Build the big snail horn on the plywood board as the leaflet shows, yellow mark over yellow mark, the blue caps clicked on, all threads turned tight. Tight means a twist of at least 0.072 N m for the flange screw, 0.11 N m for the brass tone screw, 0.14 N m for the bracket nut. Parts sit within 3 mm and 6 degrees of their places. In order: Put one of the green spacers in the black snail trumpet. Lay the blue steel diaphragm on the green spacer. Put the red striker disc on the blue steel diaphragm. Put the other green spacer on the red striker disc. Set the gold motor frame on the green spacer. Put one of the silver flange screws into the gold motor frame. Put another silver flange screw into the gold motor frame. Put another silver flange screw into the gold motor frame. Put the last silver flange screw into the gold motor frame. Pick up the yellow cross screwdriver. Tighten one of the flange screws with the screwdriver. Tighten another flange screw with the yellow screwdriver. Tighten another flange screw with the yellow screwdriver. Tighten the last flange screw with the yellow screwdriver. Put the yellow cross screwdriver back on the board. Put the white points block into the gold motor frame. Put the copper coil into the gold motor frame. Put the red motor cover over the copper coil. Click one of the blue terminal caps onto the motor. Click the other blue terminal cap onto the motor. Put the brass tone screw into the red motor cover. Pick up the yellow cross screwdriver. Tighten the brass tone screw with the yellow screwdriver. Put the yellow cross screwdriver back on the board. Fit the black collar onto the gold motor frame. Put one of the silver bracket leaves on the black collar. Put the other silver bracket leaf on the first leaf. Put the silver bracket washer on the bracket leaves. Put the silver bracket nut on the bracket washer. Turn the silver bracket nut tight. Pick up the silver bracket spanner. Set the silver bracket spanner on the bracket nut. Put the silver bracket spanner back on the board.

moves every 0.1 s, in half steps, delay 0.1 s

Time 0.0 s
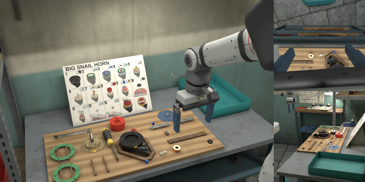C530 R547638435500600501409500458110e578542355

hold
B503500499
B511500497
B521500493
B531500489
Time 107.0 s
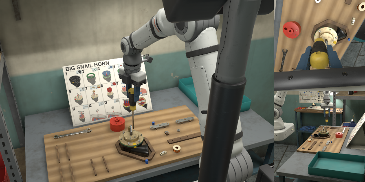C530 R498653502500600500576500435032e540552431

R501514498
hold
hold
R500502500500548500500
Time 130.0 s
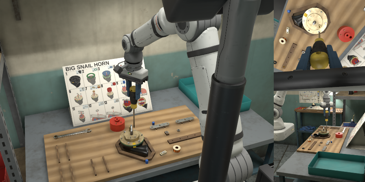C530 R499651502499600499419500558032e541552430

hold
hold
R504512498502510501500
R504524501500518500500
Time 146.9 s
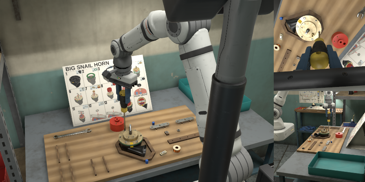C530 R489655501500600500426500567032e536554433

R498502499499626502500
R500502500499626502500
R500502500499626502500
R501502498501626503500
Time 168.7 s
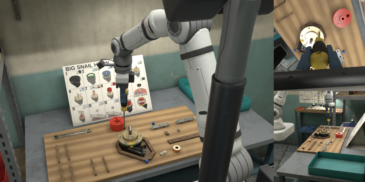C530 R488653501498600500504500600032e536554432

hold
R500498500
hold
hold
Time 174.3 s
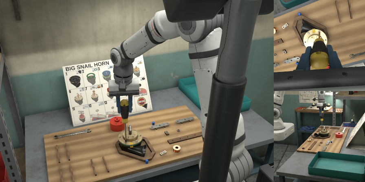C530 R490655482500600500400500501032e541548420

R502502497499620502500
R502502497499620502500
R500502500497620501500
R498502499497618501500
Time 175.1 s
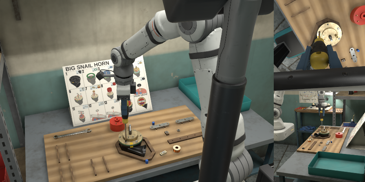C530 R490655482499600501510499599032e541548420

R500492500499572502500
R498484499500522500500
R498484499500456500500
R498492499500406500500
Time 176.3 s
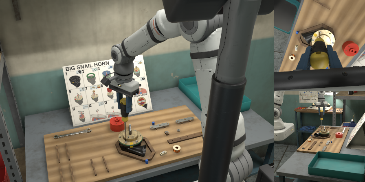C530 R490653481499600499416500554032e542548419

R501500498500372500500
R500500500500372500500
R500500500500374500500
R500498500500374500500
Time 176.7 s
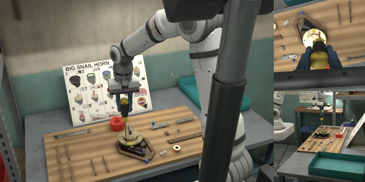C530 R490653481500600499405500469032e541548420

R501498498500374500500
R500500500500374500500
R500500500500374500500
R500498500500374500500
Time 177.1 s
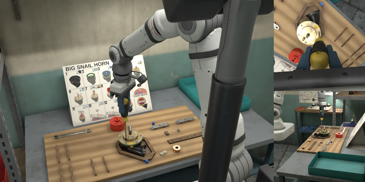C530 R490653481502600500463500407032e541548420

R500498500500374500500
R500500500500374500500
R501500503499374502500
R501500503499380502500
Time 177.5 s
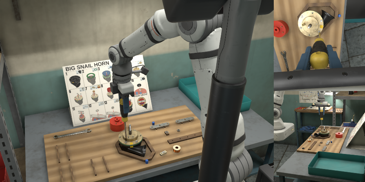C530 R490653481502600501548500412032e541548419

R499508502500422500500
R500516500500468500500
R500514500
hold
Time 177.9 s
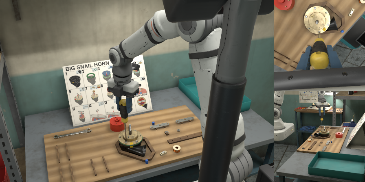C530 R490655482501600501588500452032e541548420

hold
R500502500
hold
R502502501500526500500
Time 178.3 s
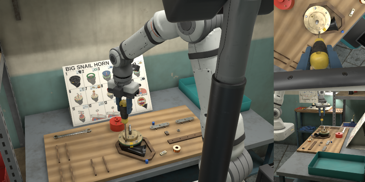C530 R490655482501600501588500452032e541548420

R498502499501572498500
R498502499501610498500
R499502497501626498500
R503502499500630500500
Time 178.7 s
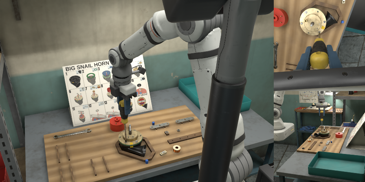C530 R490655482502600501552500415032e540548420

R503502499500628500500
R502502501498628499500
R500502500498628499500
R500502500498630499500
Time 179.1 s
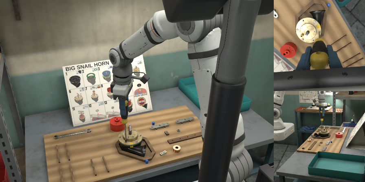C530 R490655482501600500467500406032e540548420

R502502497500628500500
R501502498498628499500
R499502497498628499500
R499502497498628499500
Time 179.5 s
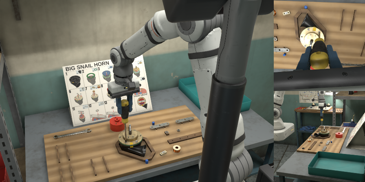C530 R490655482500600499406500466032e541548421

R498502499498626499500
R502502497499626502500
R500502500497628501500
R501502496499628502500
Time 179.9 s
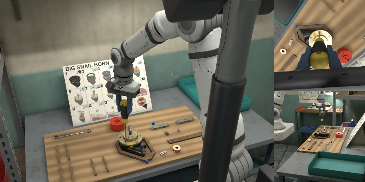C530 R490655482499600499414499551032e541548420

R497502498498626499500
R498502496500626500500
R499502502497626501500
R500502500499626502500
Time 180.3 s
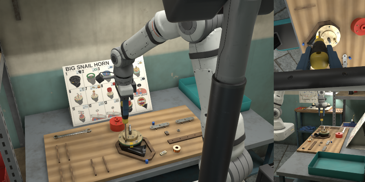C530 R490655481499600501485499599032e541548420

R500502500499626502500
R498496499500600500500
R498488499500554500500
R500484500499490502500
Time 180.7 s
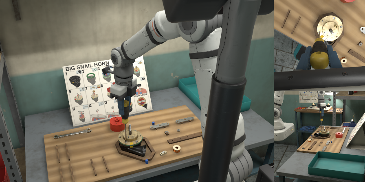C530 R490655482499600501558500582032e541548420

R501488498501428503500
R501494498502388501500
R499498502500376500500
R500500500500374500500
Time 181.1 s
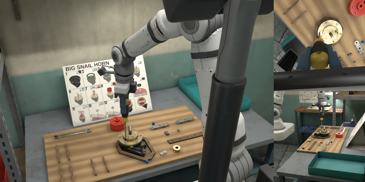C530 R490653481498600501510499600032e542548419

R502500501499374502500
R499498497500374500500
R498498499500374500500
R500500500500374500500
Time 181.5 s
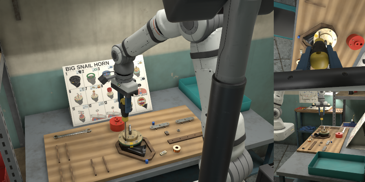C530 R490653481499600499430500571032e542548419

R500500500500374500500
R500500500500374500500
R500500500500372500500
R501500498500374500500
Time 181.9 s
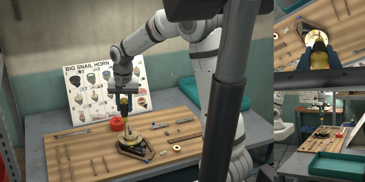C530 R490653481500600498402500480032e541548420

R501498498500374500500
R501498498500374500500
R502498504499374502500
R502500504499374502500
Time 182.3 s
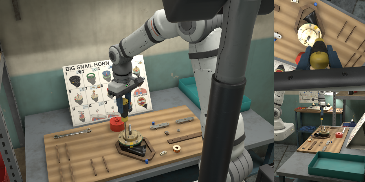C530 R490653481502600499444500417032e541548420

R500500500500374500500
R498500499500372500500
R498498499500372500500
R501498498502374501500
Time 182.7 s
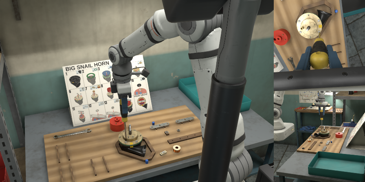C530 R490653481502600500528500404032e541548420

R501498498502374501500
R498504499500400500500
R500514500500446500500
R500518500
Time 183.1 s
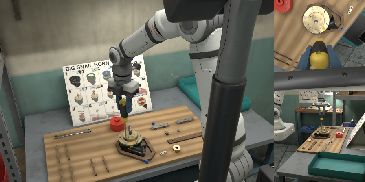C530 R490654481501600502587500450032e541548419

hold
hold
hold
R499502502498550499500
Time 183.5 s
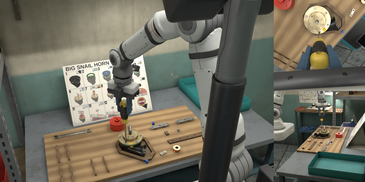C530 R490655481501600502588500452032e541548419

R500502500500598500500
R502502501500624500500
R503502499500628500500
R502502501498628499500
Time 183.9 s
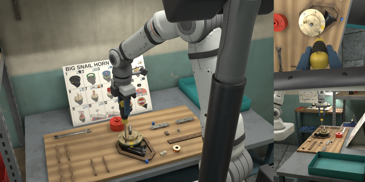C530 R490655481501600501542501409032e540548420

R502502501498628499500
R500502500498628499500
R501502498498628499500
R501502498498628499500
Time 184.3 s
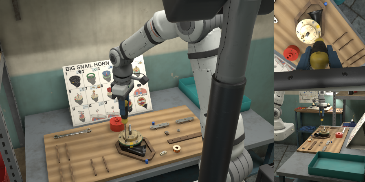C530 R490655482501600500457500410032e540548421

R501502498498628499500
R499502497498628499500
R499502497498628499500
R499502497498628499500
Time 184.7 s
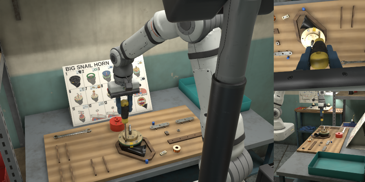C530 R490655482500600499403500476032e540548421

R501502498497628501500
R500502500497628501500
R500502500497628501500
R497502498498628499500
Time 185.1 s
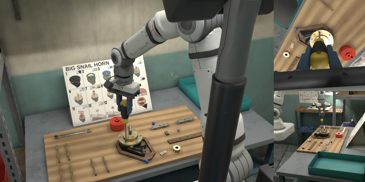C530 R490655482499600499420500560032e541548420

R498502496500628500500
R498502496500628500500
R500502500499628502500
R500502500499628502500
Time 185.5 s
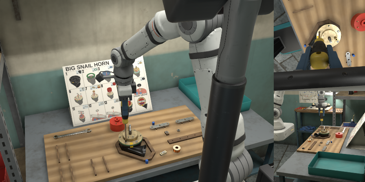C530 R490655481499600501496499600032e541548420

R500500500499620502500
R498492499500578500500
R500484500499524502500
R500484500499456502500
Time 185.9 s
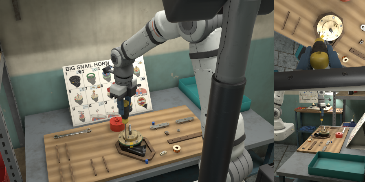C530 R490654481499600501558500581032e542548419

R501492498502406501500
R501498498502378501500
R498500499500374500500
R500500500500374500500
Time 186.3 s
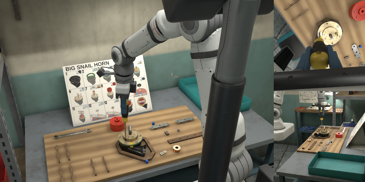C530 R490653481498600501499499600032e542548419

R498500499500374500500
R502498501499374502500
R502498501499374502500
R500500500500374500500
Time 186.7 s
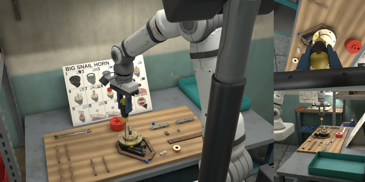C530 R490653481498600499422499563032e542548419

R500500500500374500500
R500500500500374500500
R500498500500374500500
R500498500500374500500
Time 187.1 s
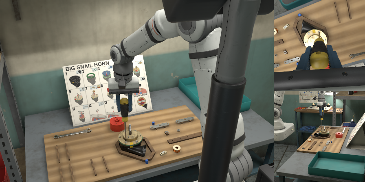C530 R490653482500600498402500480032e541548420

R500498500500372500500
R500500500500372500500
R498500499500374500500
R502500501499374502500
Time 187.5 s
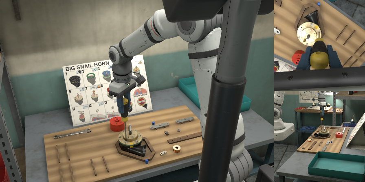C530 R490653482502600499453500412032e541548420

R502498501499374502500
R501498498502374501500
R499498497502374501500
R500500500500374500500
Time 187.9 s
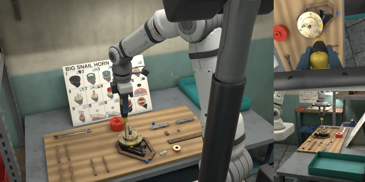C530 R490653481502600501538500408032e541548420

R500502500500382500500
R499510502500422500500
R498516499
R500514500500494500500
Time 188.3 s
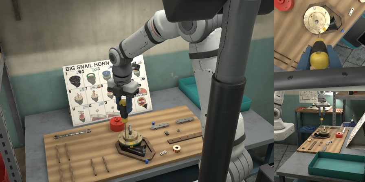C530 R490654481501600502587500451032e541548419

hold
hold
hold
hold
R500502500500550500500
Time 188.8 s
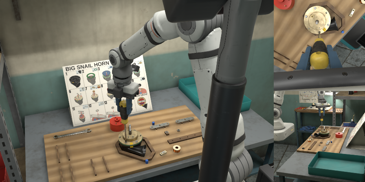C530 R490655481501600502588500452032e540548420

R502502501500598500500
R502502501500626500500
R502502501500628500500
R501502498500628500500
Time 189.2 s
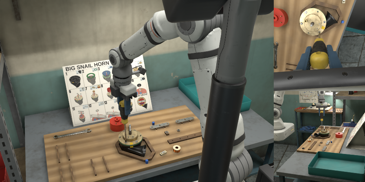C530 R490655482501600501552500414032e540548420

R502502501498628499500
R500502500498628499500
R500502500498630499500
R500502500498628499500
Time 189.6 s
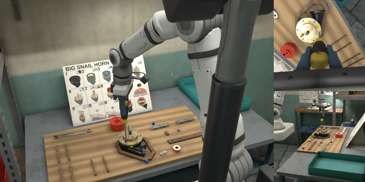C530 R490655482501600499467500406032e540549421

R502502497500628500500
R500502500498628499500
R498502499498628499500
R498502499498626499500
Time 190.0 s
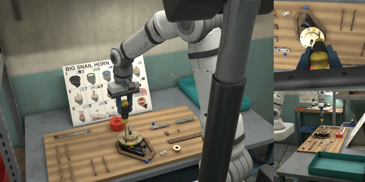C530 R490655482500600499406500466032e540549421

R501502496500626500500
R499502497500626500500
R501502498499626502500
R499502502497626501500
